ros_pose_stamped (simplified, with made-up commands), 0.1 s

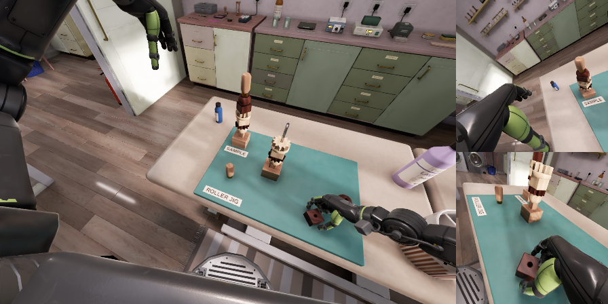R 334 -257 44, -14 34 -93, 92 39 0, 37, tips 15 11 124, 15 83 125, 6 44 75, -10 40 66, -22 39 60. L 533 246 457, 0 0 -100, -100 0 0, 96, tips 15 12 123, 21 -106 124, 4 -106 125, -13 -107 122, -28 -104 102. Camera 98 11 629, 62 10 -77, 16 -99 0
right_pose: {position: {x: 0.3343, y: -0.2574, z: 0.0437}, orientation: {x: -0.544, y: -0.817, z: -0.105, w: 0.158}}
right_gripper: {position: 0.0374}
right_thumb: {thumb_x: 0.0150, thumb_y: 0.0108, thumb_z: 0.1241}
right_index: {index_x: 0.0151, index_y: 0.0829, index_z: 0.1252}
right_middle: {middle_x: 0.0064, middle_y: 0.0435, middle_z: 0.0747}
right_ring: {ring_x: -0.0098, ring_y: 0.0400, ring_z: 0.0658}
right_little: {little_x: -0.0216, little_y: 0.0391, little_z: 0.0600}
left_pose: {position: {x: 0.5332, y: 0.2460, z: 0.4568}, orientation: {x: 0.707, y: -0.707, z: -0.001, w: 0.001}}
left_gripper: {position: 0.0960}
left_thumb: {thumb_x: 0.0151, thumb_y: 0.0120, thumb_z: 0.1231}
left_index: {index_x: 0.0211, index_y: -0.1056, index_z: 0.1242}
left_middle: {middle_x: 0.0040, middle_y: -0.1062, middle_z: 0.1253}
left_ring: {ring_x: -0.0125, ring_y: -0.1069, ring_z: 0.1215}
left_little: {little_x: -0.0281, little_y: -0.1044, little_z: 0.1022}

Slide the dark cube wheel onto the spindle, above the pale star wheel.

right_pose: {position: {x: 0.3345, y: -0.2574, z: 0.0442}, orientation: {x: -0.544, y: -0.817, z: -0.105, w: 0.157}}
right_gripper: {position: 0.0328}
right_thumb: {thumb_x: 0.0150, thumb_y: 0.0158, thumb_z: 0.1241}
right_index: {index_x: 0.0151, index_y: 0.0779, index_z: 0.1252}
right_middle: {middle_x: 0.0064, middle_y: 0.0435, middle_z: 0.0751}
right_ring: {ring_x: -0.0099, ring_y: 0.0400, ring_z: 0.0656}
right_little: {little_x: -0.0212, little_y: 0.0384, little_z: 0.0595}
left_pose: {position: {x: 0.5328, y: 0.2462, z: 0.4570}, orientation: {x: 0.707, y: -0.707, z: 0.000, w: 0.001}}
